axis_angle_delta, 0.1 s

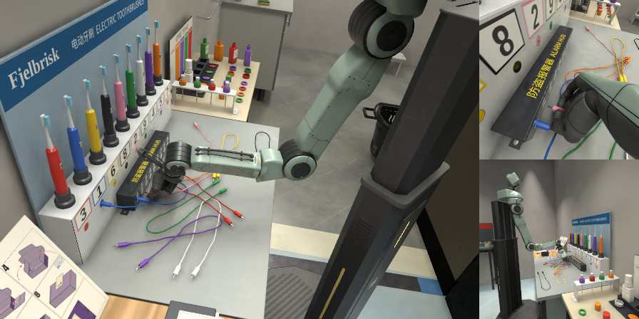R 457 402 17, 14 45 -88, 59 -75 -29, 0, tips 24 42 128, 25 67 131, 8 54 75, -14 51 67. Base. Camera -314 815 844, 55 -58 -60, -66 -75 11

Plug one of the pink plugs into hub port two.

position: 0.5 0.5 0.1; rotation: 0.38 -0.81 -0.44 0.2; gripper: 0.0; thumb: 0.1 0.4 -0.2; index: 0.0 -0.4 -0.3; middle: 0.0 -0.1 0.1; ring: 0.0 0.0 0.0
base: 0.0 0.0 0.0
